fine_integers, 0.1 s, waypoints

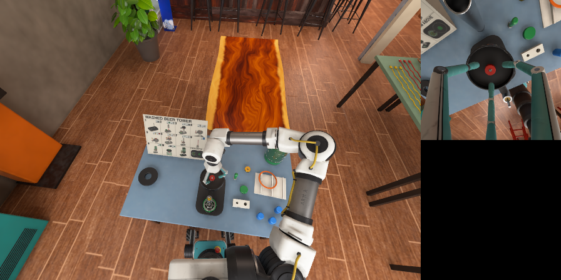R 440 -22 209, 0 0 -100, -92 -38 0, 63, tips 0 -39 199, 34 18 199, -31 20 200. Base. Camera 111 -7 1113, 53 -1 -85, -2 -100 0
43987,-2159,20868,-26100,17444,-21,6279,0,-3854,19945,3369,1798,19931,-3102,1953,19972,0,0,0

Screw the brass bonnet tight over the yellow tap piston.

43816,-4379,22368,-26816,16315,10,7297,0,-4343,19961,3804,2125,20011,-3625,2196,19990,-1,-77,-1
